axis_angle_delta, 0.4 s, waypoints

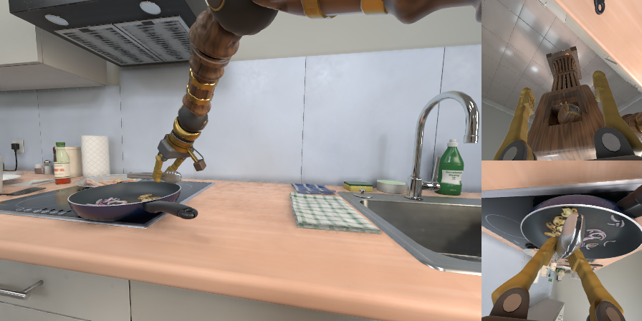R 732 -263 1000, 61 17 -77, -27 96 -1, 16. L 361 -48 1243, 0 1 -100, 0 -100 -1, 100. Camera 158 -61 1098, 74 -66 -9, -67 -75 1

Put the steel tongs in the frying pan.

right position: 2.9 5.9 -3.3; rotation: 0.10 0.05 -0.99 3.6; gripper: 0.9
left position: 0.0 0.0 0.0; rotation: -0.96 -0.24 -0.10 0.1
